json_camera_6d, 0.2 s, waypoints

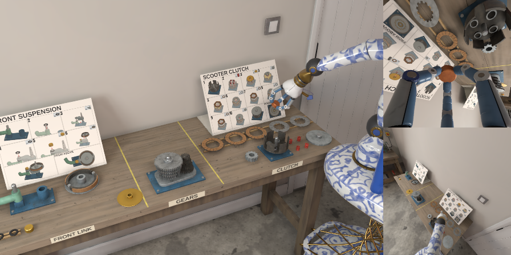R 384 -111 1849, -48 54 70, -60 37 -70, 28, tips 0 -21 146, 19 11 146, -20 12 146. Base. Camera 1162, -2 -83 -56
{"arm": {"position": [0.384, -0.111, 1.849], "rotation": [0.638, 0.756, -0.147, -0.605, 0.374, -0.703], "gripper": 0.028, "thumb": [0.000, -0.021, 0.146], "index": [0.019, 0.011, 0.146], "middle": [-0.020, 0.012, 0.146]}, "base": [0.000, 0.000, 0.000]}

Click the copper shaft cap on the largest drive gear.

{"arm": {"position": [0.384, -0.112, 1.849], "rotation": [0.641, 0.754, -0.144, -0.608, 0.384, -0.695], "gripper": 0.014, "thumb": [0.000, 0.008, 0.128], "index": [-0.018, -0.009, 0.118], "middle": [0.016, -0.010, 0.119]}, "base": [0.002, 0.016, 0.000]}
